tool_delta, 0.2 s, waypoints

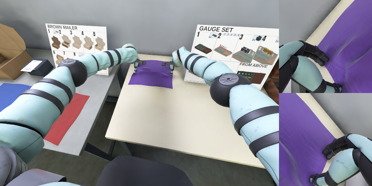R 196 502 553, 0 100 0, 16 0 99, 46, tips 13 11 105, 17 71 105, 4 68 105. L -33 502 588, 0 100 0, -15 0 -99, 49, tips 12 -7 104, 18 -69 105, 3 -70 105. Base. Head 11 46. Camera 515, -2 80 60, 100 3 0

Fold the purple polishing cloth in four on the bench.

R500500502500500500510t500494500i500499500m500505500 L500500503500500500510t501505500i499494500m500496500 B500500500
